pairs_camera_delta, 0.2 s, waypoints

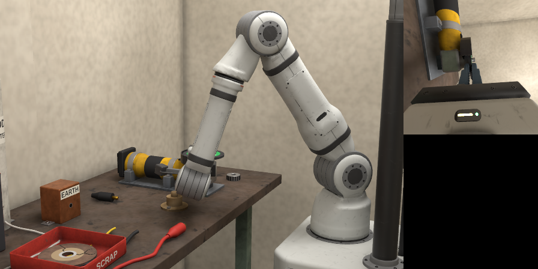R -1 66 1528, 9 -20 98, 0 -98 -20, 6. Camera 1313, 0 -98 -20

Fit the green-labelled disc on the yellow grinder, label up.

position x=+1 y=+2 z=+0 rotation rx=+0.2 ry=+0.0 rz=+0.0 grip=-6
